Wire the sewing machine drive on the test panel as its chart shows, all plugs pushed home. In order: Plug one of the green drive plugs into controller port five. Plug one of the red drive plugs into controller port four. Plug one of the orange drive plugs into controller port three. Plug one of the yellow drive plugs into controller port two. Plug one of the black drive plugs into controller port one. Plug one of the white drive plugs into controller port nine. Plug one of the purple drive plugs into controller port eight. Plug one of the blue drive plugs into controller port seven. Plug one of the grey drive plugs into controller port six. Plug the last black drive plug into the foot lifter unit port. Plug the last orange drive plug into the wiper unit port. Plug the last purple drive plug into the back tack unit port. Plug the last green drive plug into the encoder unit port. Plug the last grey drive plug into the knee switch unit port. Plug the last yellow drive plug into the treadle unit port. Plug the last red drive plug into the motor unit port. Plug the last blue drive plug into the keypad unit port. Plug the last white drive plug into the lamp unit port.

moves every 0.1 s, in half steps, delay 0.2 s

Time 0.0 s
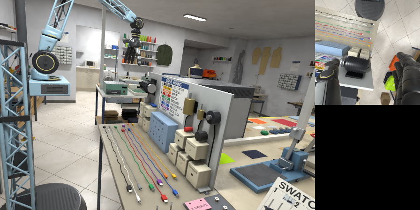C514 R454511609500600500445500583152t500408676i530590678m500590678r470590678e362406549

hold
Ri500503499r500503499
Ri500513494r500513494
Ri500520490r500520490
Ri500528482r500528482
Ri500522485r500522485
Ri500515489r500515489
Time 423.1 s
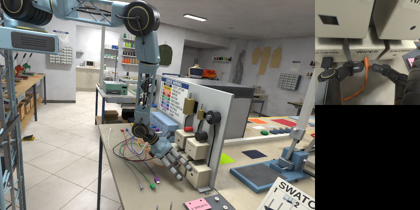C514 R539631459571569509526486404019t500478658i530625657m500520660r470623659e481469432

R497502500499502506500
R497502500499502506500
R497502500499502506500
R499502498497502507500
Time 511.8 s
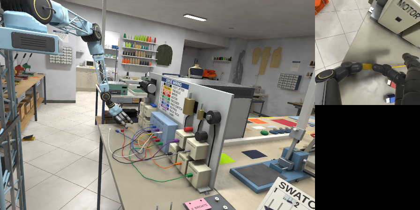C514 R439642609550585516567474430026t500473657i530603672m500523660r470604672e380471581

Rt500499501
hold
Rt500500501
R500492500t500501501
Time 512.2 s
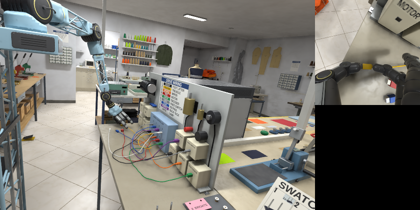C514 R439642609550585516567474430030t500470657i530603672m500523661r470604672e380471581

R502478499
R502466499t500502500
R500466497t500502500i500508496m500501500r500508495
R500474500t500502500i500515491r500513491
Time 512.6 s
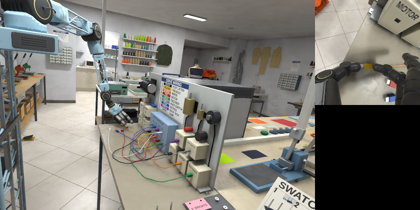C514 R439640609550585516567474430030t500471658i530603672m500523661r470604672e380469581

Rt500502500i500517489r500515490
R500496500i500513490r500512491
Ri500508493r500509493
Ri500505496
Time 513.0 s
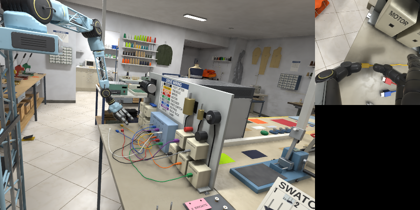C514 R439635609550585516567474430028t500473658i530616665m500524661r470615665e380464581

R499498498t500501500i500504497m500499500r500504497
R495488496502494499500t500501499i500501499m500497498r500501499
R489476491502488499500t500501500i500500499m500499500r500501499
R483462485504480499500
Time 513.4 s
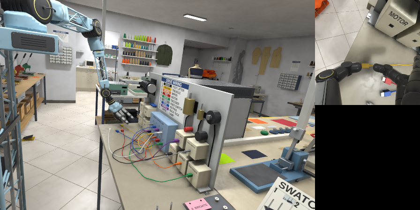C514 R439635609550585516567474430028t500473658i530625657m500524661r470624658e380464581

R476454483504474499500i500503497
R480452485507468500500i500503497
R483458485507464500500i500503497
R491468487510462500500
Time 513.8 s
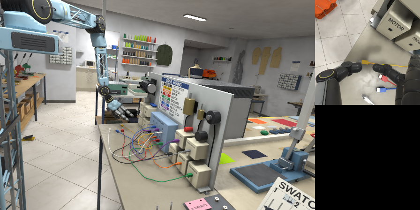C514 R436628607548584524575475438026t500474658i530620661m500523660r470624657e388455579

R499478491510462500500i500503497e575482472
R507490495508460501500i500506495e579498470
R512496499508460501500e578502468
R513500498509462503500
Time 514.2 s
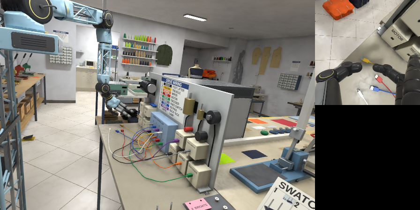C514 R434621604541582539588477458026t500474658i530618663m500523661r470625657e402448574

R515500497509462503500
R516500499508460504500
R516500499508460504500
R518498497509462506500
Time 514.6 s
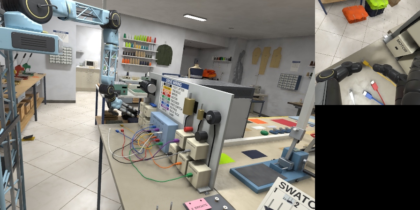C514 R435620605528580553596479482026t500474658i530624658m500523661r470625657e416449568

R518500497509462506500e580508447
R518500497509462506500e574514449
R516502499507460507500
R516506499507460507500
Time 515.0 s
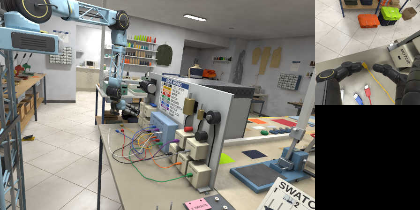C514 R438619605511578562598481507026t500474658i530624657m500523661r470625657e431450559

R516514499506460505500
R515526497505462507500
R512538499506462508500
R509550496505466507500
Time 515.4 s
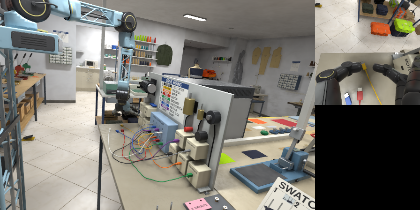C514 R440620605490575566593484532026t500474658i530624657m500523661r470625657e444454549

R508554494503472505500
R505544497501480504500
R502530499502486503500
R502514499
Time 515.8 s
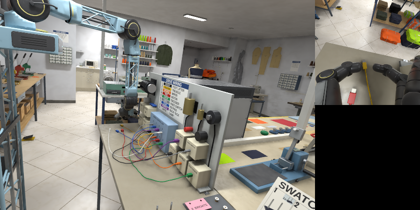C514 R442629605472572563584486553026t500474658i530624657m500523661r470625657e450466543

hold
hold
hold
hold
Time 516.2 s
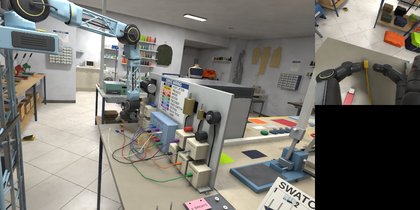C514 R442633604467571562581487558026t500474658i530624657m500523661r470625657e451471543

R500514503
R501528504
R502540506
R502540506
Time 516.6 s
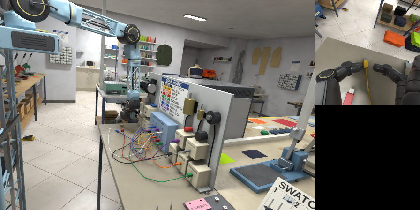C514 R442634605467571562581487558026t500474658i530624657m500523661r470625657e450472543

R501536502
R500528500
hold
R500504500
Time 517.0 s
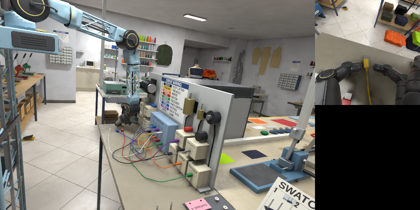C514 R442642606467571562581487558026t500474658i530624657m500523661r470625657e449480543

hold
hold
Rt500504500m500496500
R500500497t500505500m500494500
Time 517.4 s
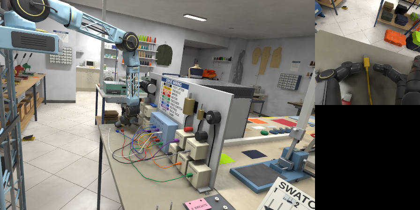C514 R442644606467571562581487558026t500474658i530624657m500523661r470625657e449482543

hold
Rt500504500m500494500
R500500500t500503500m500494500
Rt500503500m500494500
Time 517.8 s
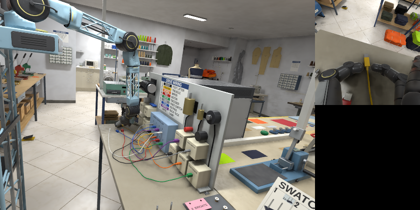C514 R442644605467571562581487557017t500478658i530624657m500518661r470625657e449482543

Rt500504499m500494499
Rt500500499m500499499
Rt500502498i500499501m500495497r500498502
Rt500503498i500498502m500493497r500496504
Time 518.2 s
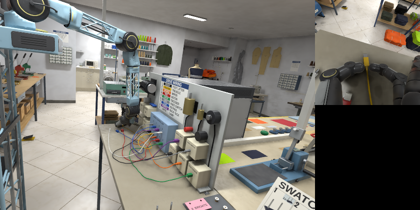C514 R442644605467571562581487557010t500481659i530624657m500514661r470625657e449482543

R500492500i500497503m500494497r500494505
R500484500t500504498
R500472500t500505498i500497502m500494497r500498502
R500466500i500498502m500493496r500497503
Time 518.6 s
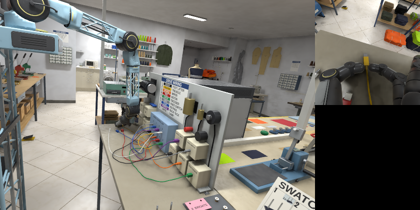C514 R442643605467571562581487557008t500481658i530622659m500512660r470620661e449481543

R500462500t500506497i500497502m500492496r500496503
R500464500i500495504m500491496r500498501
R500470500t500507497i500496503m500490495
R500478500t500507496i500495503m500489494r500498501
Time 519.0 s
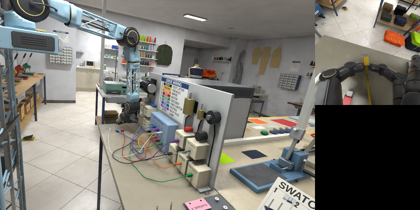C514 R442636605468571562581486557008t500481658i530619662m500512660r470616664e450475543

Rt500508496i500496503m500488494r500496503
hold
Rt500509495i500497502m500487492r500496503
hold
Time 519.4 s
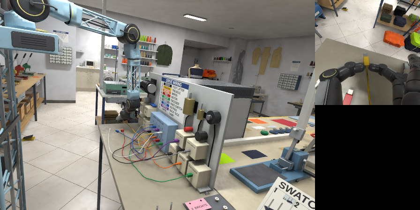C514 R442632605468571562581486557008t500481658i530614666m500512661r470614665e450470543

Rt500510494i500497502m500485491r500497502
R502498499500504500500
R503494498500510500500t500511494i500498501m500484490r500497502
R505490497500518500500
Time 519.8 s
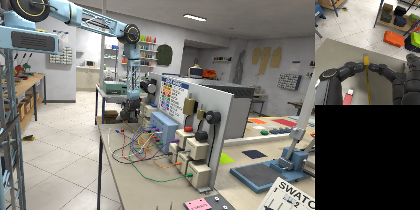C514 R442633605467571562581487557008t500481658i530610668m500512661r470611668e450470543

R505488497500526500500t500512493i500497501m500482489r500497502
R507486495500532500500
R510484493500536500500i500498502m500481488r500497501e502476499
R511482495500540500500
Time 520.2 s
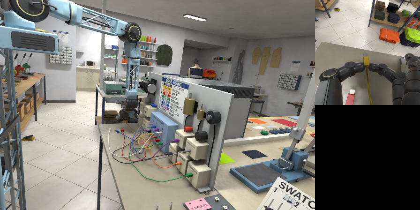C514 R444631605476571566588487545008t500481659i530607669m500512661r470608670e452468541

R509482496500542500500t500513492i500498502m500480487r500498501
R508482494500542497500
R511484492500542497500t500514491i500498501m500478486r500498501
R510488490500540497500
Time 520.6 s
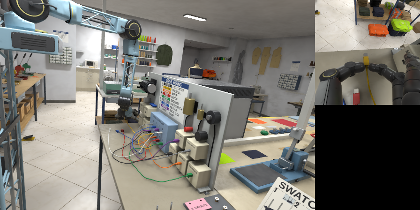C514 R446627604495571570597487519008t500481659i530606671m500512661r470605671e452464541

R512490489500542500500t500515491i500498501m500477485r500497502e476490529
R511494485500542500500t500516490i500497501m500476484e469494529
R511496485500542497500e472500527
R511504480500540497500i500497501m500475483r500497501e472504527
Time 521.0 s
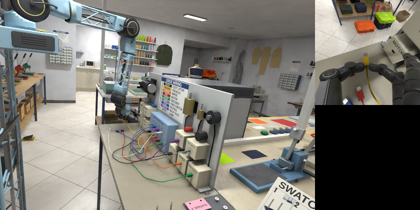C514 R449624602515571569599487491007t500481659i530604672m500512661r470603672e448461545

R515498483500542497500e478502525
R513502481499542498500t500517489i500498501m500474482r500497501e478508520
R512504479499542498500t500518488i500498502m500474481r500498501e476506522
R513504481499542498500
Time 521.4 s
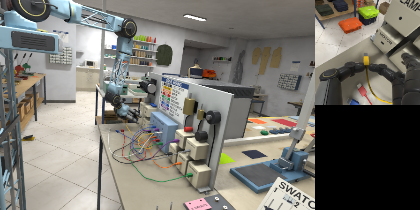C514 R452624598535571561592486464007t500481659i530601673m500512661r470600674e444461550

R513500484500542497500t500519488i500497502m500472480r500498501
R513504481499542498500
R515504480499542498500t500519487m500471479r500497501
R515502483500542500500
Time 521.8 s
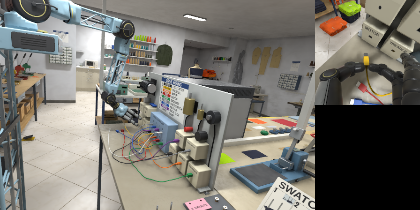C514 R455625593551571549578486439007t500481659i530598675m500512661r470598674e440462553

R512504482500542497500i500498500r500498501
R516502484500542497500
R519504485499540498500
R527506486500538500500
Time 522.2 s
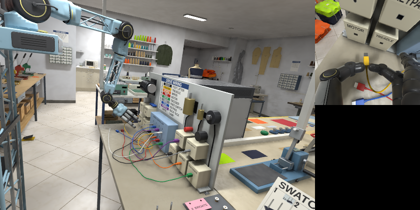C514 R458626589563571532557486419007t500482659i530596676m500512661r470595675e438464555

R536510489500534500500
R548514496499530498500
R558516503499522498500e506520498
R555514508500514500500e504516495
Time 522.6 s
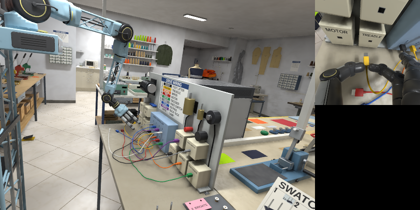C514 R465628586569571515535486407007t500482659i530595676m500512661r470595676e438467555

R544508511500508500500
R528500509
hold
hold
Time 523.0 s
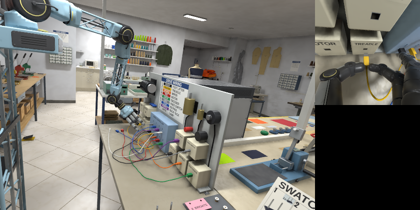C514 R475630588571570508526486404007t500482659i530595676m500512661r470595676e439469554

hold
hold
R504498499501496502500
R508498501504494502500
R510498500506494501500
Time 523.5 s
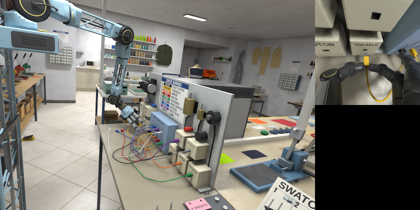C514 R475630588571570509526485405007t500482659i530595676m500512661r470595676e439470554

R510500500506494501500
R508500501504494502500
R509500503
R509500503
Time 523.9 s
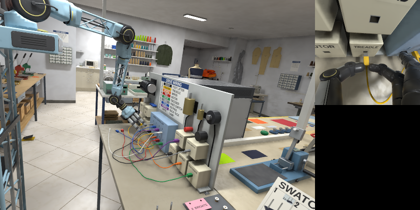C514 R477630588570571513530488405007t500482659i530595676m500512661r470595676e441469552

R509500503
hold
hold
hold
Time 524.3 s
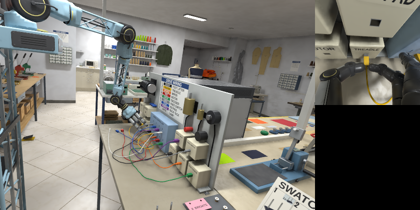C514 R479630589569571515532489406007t500482659i530595676m500512661r470595676e442469551

R506500501499502498500
R507500503499504498500
R507500503499504498500
R508500501499504498500
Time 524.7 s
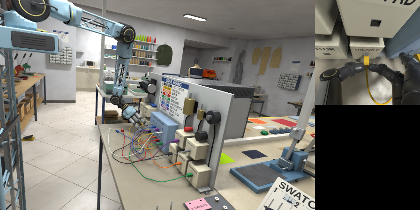C514 R479630589569571514531489406007t500482659i530595676m500512661r470595676e442469551

R509500503
R509500503498504497500
R509498503496504498500
hold
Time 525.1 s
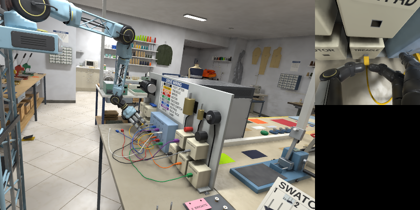C514 R479630589570571513529488405007t500482659i530595676m500512661r470595676e441470552

R508498501499504498500
R508500501499504498500
R509500503
R515498504499502498500
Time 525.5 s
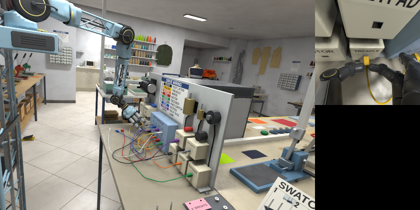C514 R479630590571570510527486405007t500482658i530595676m500512661r470595676e440470553

R518496505
R521496505
R525496507
R526498506
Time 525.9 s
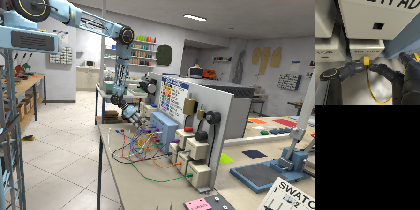C514 R480630590571570509526486405007t500482658i530595676m500512661r470595676e440470553

R526500506
R523502506
R518502505
hold
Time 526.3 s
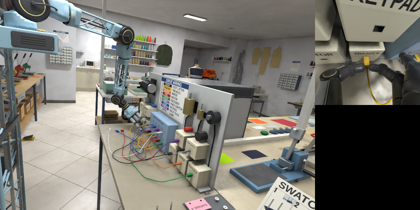C514 R481630590571570509526485405007t500482658i530595676m500513661r470595676e440471553

R518502505
R512500504
R508498501
R503498500
R499498498
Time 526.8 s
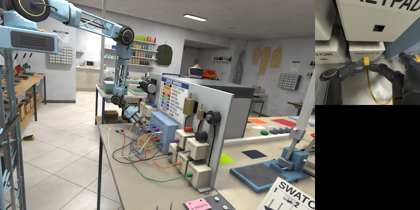C514 R481630590571570509526485405007t500482658i530595676m500513661r470595676e440471553

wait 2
Rt500514492i500499501m500476484
Rt500505497i500499500m500491495
Rt500499500i500500499m500500501
Ri500501500m500501500
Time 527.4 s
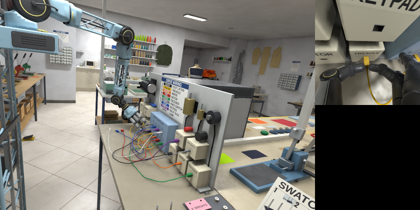C514 R481630590571570509526485404007t500482658i530595676m500512662r470595676e440471553

Rt500499500i500501500
Rt500498500m500502500
Rt500496500i500505498m500505500r500505498
Rt500494500i500516491m500508499r500517491
Rt500492500i500520488m500510499r500520489
Rt500493500i500519488m500508499r500519488
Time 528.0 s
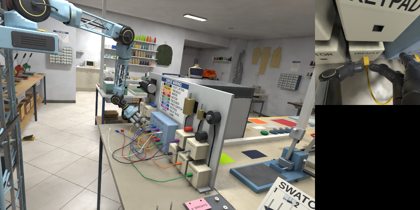C514 R481630590571570509526485404013t500479658i530598675m500515662r470598675e440471553

Rt500496500i500515489m500505499r500514489
Rt500499500i500510493r500509492
Rr500506495
Ri500503498r500504497
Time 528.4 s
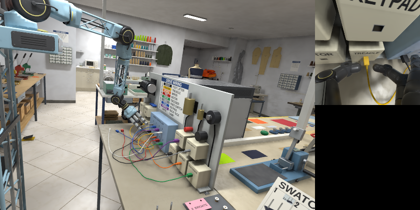C514 R481630590571570509526485404028t500473658i530620661m500524660r470619661e440471553

hold
Ri500501499
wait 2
R499498498
R493488497
R486476500
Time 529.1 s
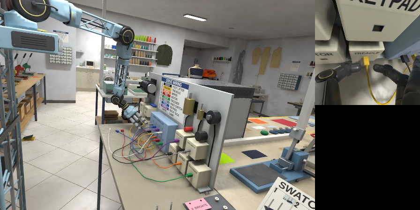C514 R481630590571570509526485404028t500473658i530624657m500525660r470625657e440471553

R474462508
R461456515
R448448527
R434446531498500501500
